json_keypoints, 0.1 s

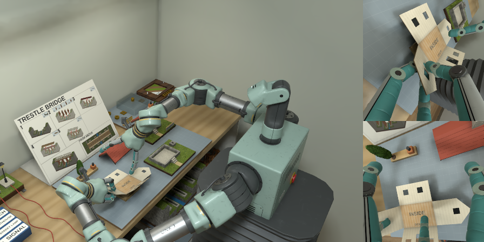R 572 105 127, 48 17 -86, -60 -65 -46, 142, tips 0 -82 147, 71 41 147, -70 43 146. L 498 253 82, -1 -76 -65, -1 -65 76, 0, tips 0 11 146, 5 -1 147, -6 -1 147. Base. Camera -225 998 1134, 42 -71 -57, -84 -54 5
{"right": {"points": [514.8, 85.4, 230.1, 620.9, 158.3, 163.7, 523.2, 52.5, 89.3], "thumb": [0.0, -81.9, 146.6], "index": [70.7, 40.8, 146.7], "middle": [-70.5, 43.4, 146.2]}, "left": {"points": [499.3, 343.8, 160.7, 498.2, 246.4, 89.9, 498.5, 259.5, 74.8], "thumb": [0.0, 11.4, 145.6], "index": [5.0, -1.5, 147.1], "middle": [-5.7, -1.2, 146.9]}, "base": [0.0, 0.0, 0.000]}

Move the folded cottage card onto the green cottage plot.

{"right": {"points": [514.9, 85.7, 249.6, 620.8, 158.6, 183.0, 523.1, 52.6, 108.9], "thumb": [0.0, -81.8, 146.7], "middle": [-70.5, 41.4, 146.7]}, "left": {"points": [499.8, 349.9, 170.3, 498.4, 246.7, 107.8, 498.6, 261.4, 88.3], "thumb": [0.0, 0.8, 140.0], "index": [-13.1, 7.7, 134.7], "middle": [12.6, 7.1, 134.8]}}
